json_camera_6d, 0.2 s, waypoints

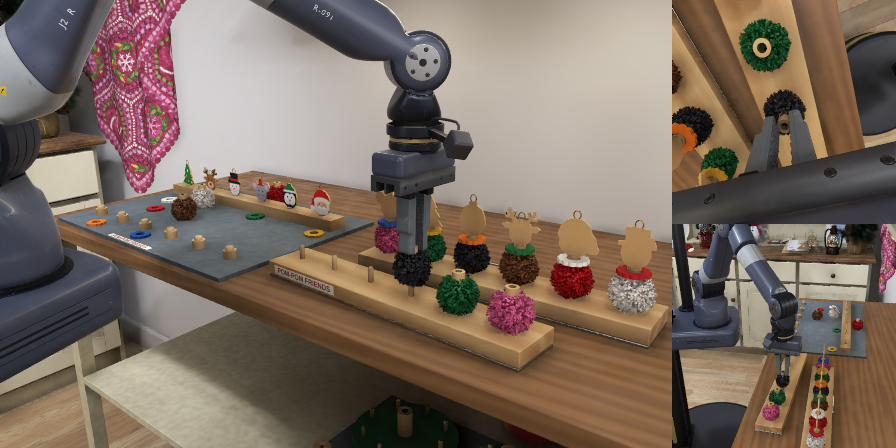R 99 23 772, 2 96 28, -71 21 -67, 14. Base. Camera 348, -3 -96 -29
{"arm": {"position": [0.099, 0.023, 0.772], "rotation": [0.702, 0.190, -0.687, -0.712, 0.213, -0.669], "gripper": 0.014}, "base": [0.000, 0.000, 0.000]}

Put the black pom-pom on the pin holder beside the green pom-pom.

{"arm": {"position": [0.100, 0.025, 0.773], "rotation": [0.702, 0.185, -0.688, -0.712, 0.212, -0.669], "gripper": 0.014}, "base": [0.000, 0.000, 0.000]}
